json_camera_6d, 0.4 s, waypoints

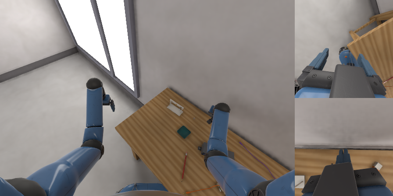R 492 116 939, 29 23 93, 81 46 -37, 3. L -272 73 834, 0 63 78, 100 0 0, 94. Base. Camera 872, 0 -63 -77
{"right": {"position": [0.492, 0.116, 0.939], "rotation": [0.511, -0.858, 0.057, 0.810, 0.458, -0.367], "gripper": 0.003}, "left": {"position": [-0.272, 0.073, 0.834], "rotation": [0.004, -0.775, 0.632, 1.000, 0.003, -0.002], "gripper": 0.094}, "base": [0.000, 0.000, 0.000]}

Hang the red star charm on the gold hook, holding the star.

{"right": {"position": [0.492, 0.139, 0.967], "rotation": [0.511, -0.857, 0.058, 0.810, 0.458, -0.367], "gripper": 0.006}, "left": {"position": [-0.272, 0.095, 0.862], "rotation": [0.004, -0.775, 0.631, 1.000, 0.003, -0.002], "gripper": 0.094}, "base": [0.000, 0.000, 0.000]}
